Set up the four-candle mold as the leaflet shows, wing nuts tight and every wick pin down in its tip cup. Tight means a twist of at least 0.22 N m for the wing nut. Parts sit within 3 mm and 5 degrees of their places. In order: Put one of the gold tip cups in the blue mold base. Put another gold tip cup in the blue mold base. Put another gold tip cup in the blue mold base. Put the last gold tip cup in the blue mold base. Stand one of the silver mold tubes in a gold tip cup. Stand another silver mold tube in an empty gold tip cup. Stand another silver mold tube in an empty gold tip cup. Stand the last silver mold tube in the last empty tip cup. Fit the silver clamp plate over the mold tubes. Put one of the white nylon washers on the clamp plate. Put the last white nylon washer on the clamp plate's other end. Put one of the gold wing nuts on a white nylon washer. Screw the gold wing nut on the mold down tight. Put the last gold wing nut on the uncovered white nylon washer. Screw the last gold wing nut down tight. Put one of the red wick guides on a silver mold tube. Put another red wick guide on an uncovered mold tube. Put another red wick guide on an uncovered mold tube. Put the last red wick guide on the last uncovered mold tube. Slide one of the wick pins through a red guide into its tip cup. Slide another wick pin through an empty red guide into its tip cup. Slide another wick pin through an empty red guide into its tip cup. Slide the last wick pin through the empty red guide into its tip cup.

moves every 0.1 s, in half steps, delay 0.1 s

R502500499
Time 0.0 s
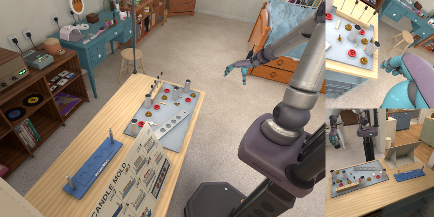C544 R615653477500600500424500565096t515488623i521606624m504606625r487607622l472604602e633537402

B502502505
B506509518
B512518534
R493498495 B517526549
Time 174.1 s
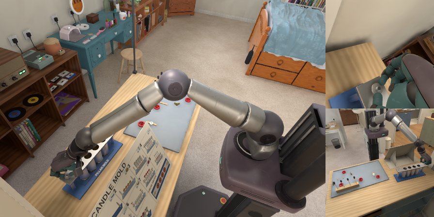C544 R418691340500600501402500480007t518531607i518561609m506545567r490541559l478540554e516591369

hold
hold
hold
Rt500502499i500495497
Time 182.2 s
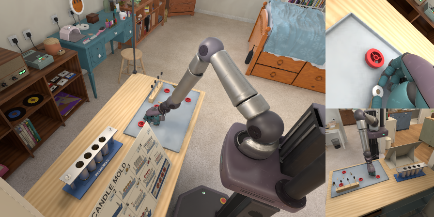C544 R499722443500600500405500533010t517525607i518558608m506544574r490540566l479539560e555587426

Rm500500497r500500497l500500497
R502500500t500504499i501497499m500500497
Rm500500497r500500497l501500497
Rt499502499m500500497r500500497
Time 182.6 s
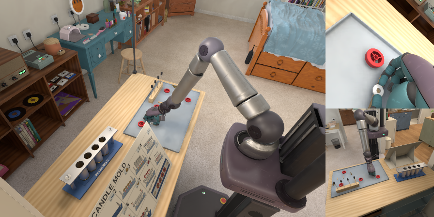C544 R499721443500600500405500533009t518528607i518560608m506544571r490540563l479539557e555587426

Rm500500497l500501498
hold
Rm500500498r500501498l500501498
R502500498
R502492498
R500482498
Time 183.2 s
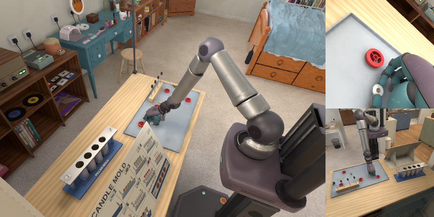C544 R499721443500600500405500533009t518528607i519560608m506544567r490541560l479541554e555587426

R493468493
R484456486500498500500t500501499i500496498r499501500
R467436473500496500500m500500501l500500501
R453416461500492500500r500501501
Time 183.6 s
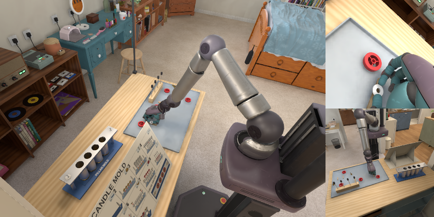C544 R498717442500600500405500532009t517528607i518560609m507544567r490541559l479541553e556584425

R442400452500490500500r500500501
R437392447500490500500
R432392444500490500500
R428396441500488500500
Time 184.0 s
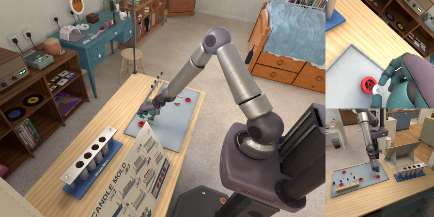C544 R489703435500600500404500528009t518528607i518560608m507544567r490541560l478541554e556573418

R419408434500486500500
R412420429500486500500
R403440422500486500500
R398458417500484500500
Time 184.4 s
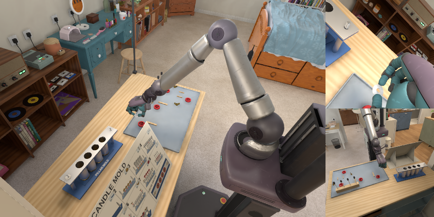C544 R476687425500600500402500521009t518528607i518560608m507544567r490541560l478541554e556565411

R393478414500482500500
R396494415500482500500
R405506424500486500500
R421512436500488502500
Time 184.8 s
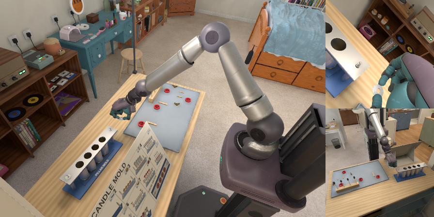C544 R459682411501600500401501511009t518528607i518560608m507544567r490541560l478541554e548567406

R451510457
hold
R495500493
R500498498t499500499
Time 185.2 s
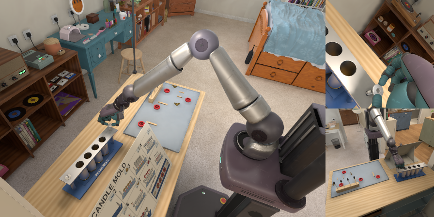C544 R448684403500600500400500506009t518528607i518560608m507544567r490541560l478541554e541571402

hold
hold
hold
hold
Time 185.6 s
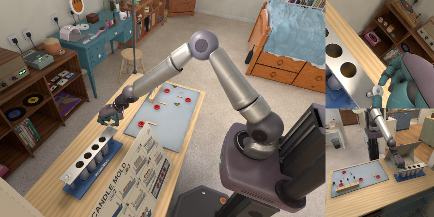C544 R448684402500600500400500506009t517527607i518559608m507544567r490541560l478541554e540572402

R504498501
hold
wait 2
R502512500
R502524500
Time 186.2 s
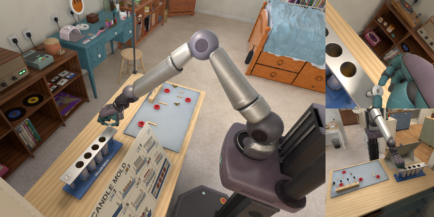C544 R448684403500600500400500506009t517527607i518559608m507544567r490541560l478541554e541571402

R502530500
R502526502
R502520500
R502520500
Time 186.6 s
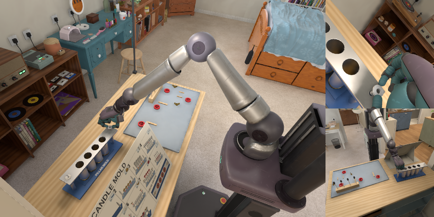C544 R448688403500600500400500506009t517527607i518559608m507544567r490541560l478541554e538574402

R504520499
R504520499
R504512499
hold
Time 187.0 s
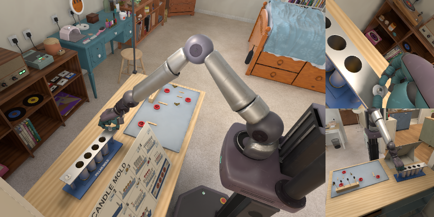C544 R448691403500600500400500506009t517527607i518559608m507544568r490541560l478541554e537576402

R504502499
hold
Rt500502499i501496498
Rr500500499
Rt500501500i501498499
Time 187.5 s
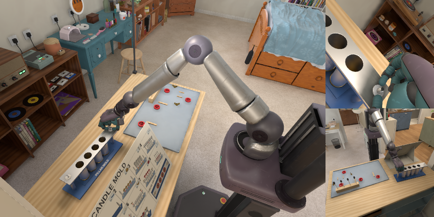C544 R448692403500600500400500506009t517527607i518560608m507544568r490541560l478541554e537576402

Rt500499500i500499500r500500501
Rt500497500i500502500r500500501
Rt499495501i499504500
Rt499495500i498511499m500500502r500500501l500500501
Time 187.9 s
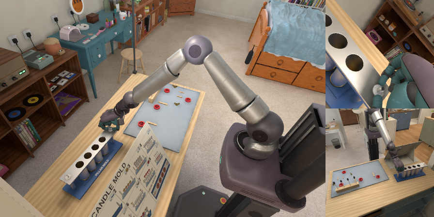C544 R448692403500600500400500506010t517527607i518560608m507544568r490541561l478541554e537576402

Rt500499499i499508499m500500504r500500502l500500502
Rt501501499m500500505l500500502
Ri500501500m500500504r500500502
Rr500500502l500500502
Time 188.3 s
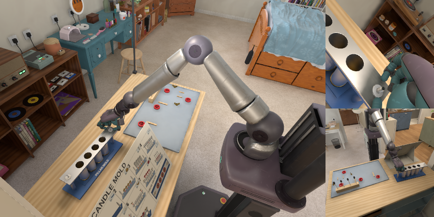C544 R448692403500600500400500506018t516523606i517569607m506544571r490541562l478541556e537576402

Rr500500502
Rm500500501r500500502
Rl500499501
Rr500499501
Rr500499501
R502496500l501500501
R502484500l501500501
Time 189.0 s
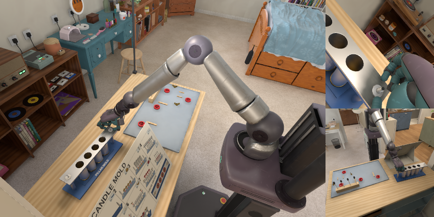C544 R448692403500600500400500506017t517524606i517570608m506544574r490540566l478540559e537576402

R502468500
R502458500
R502456500
R502470500
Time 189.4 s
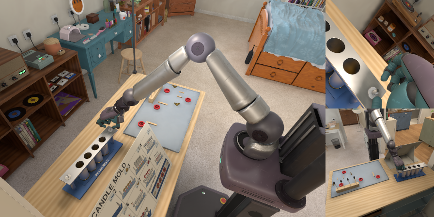C544 R448688403500600500400500506017t517524606i517570608m506544574r490540566l479540560e538574402

hold
hold
hold
hold
Rt500500501i499501502
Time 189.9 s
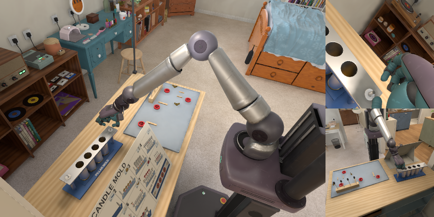C544 R448685403500600500400500506017t517524606i517570608m506544574r490540566l479540560e540572402

Rt501494509i498508511
Rt502482517i498521517
Rt499472516i499529513
Rt498471507i501523505
Rt498482501
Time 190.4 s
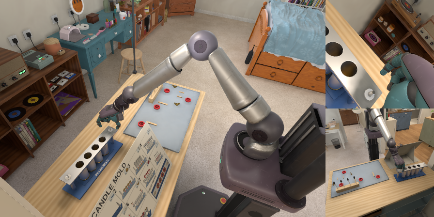C544 R448685403500600500400500506053t518502624i515596625m506544574r490540566l479540560e540572402

Rt498491499i500506499
Rt499496499
hold
hold
R521482517500510500500t500516502i500489502
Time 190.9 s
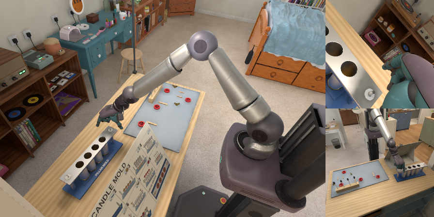C544 R448685403500600500400500506072t515488623i515606624m506544574r490540566l479540560e540572402

R540470534500522500500
R568472558500534500500t500514501i500487501
R587486575500542500500t500509500i500489500
R601502589500546500500t500509500i500489500
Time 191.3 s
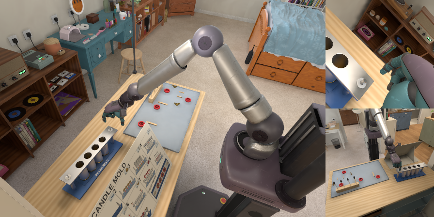C544 R455682409500600500402500519048t515504625i515592626m506544574r490540566l479540560e542567398

R604512595500546500500t500511500i500489500
R606518597500546500500t500510500i500489500
R606520597500546500500t500509500i500489500
R606520597500544500500t500508500i500488500
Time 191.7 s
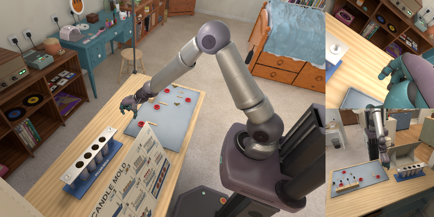C544 R472684424500600500410500544030t515516625i515578626m506544574r490540566l479540560e544561393

R606520595500544500500t500509500i500488500
R606520597502544498500t500510499i500493499
R603520599502544498500t500505499i500496499
R597520602502544500500t500501499i500497499
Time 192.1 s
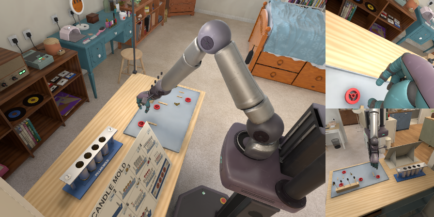C544 R489687440500600500424500565013t515527625i515565625m507544574r490540566l479540560e544560392

R596522606500544500500t500503499i501494499m500500498r500500498l500500499
R592522611500544500500t500502500i500500501m499500500r500501500l500499500
R587520614500544500500t500503500i500499500r500500499
R581520617502544500500t499500501i499503501m500500501r500500501
